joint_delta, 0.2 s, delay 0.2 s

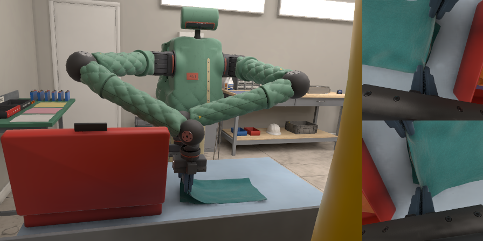R joints 91 42 -113 98 -90 70 58, 777 -214 57, -7 0 -100, 4 100 0, 2. L joints 86 7 -108 100 70 -73 96, 661 -211 57, 20 -1 -98, -4 -100 1, 3. Torso joints 761. Base. Camera 1623 -450 504, -95 23 -22, 22 97 4

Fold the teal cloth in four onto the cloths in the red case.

R497501500502496495502498 L504499495506488502511497 T498 B500500500
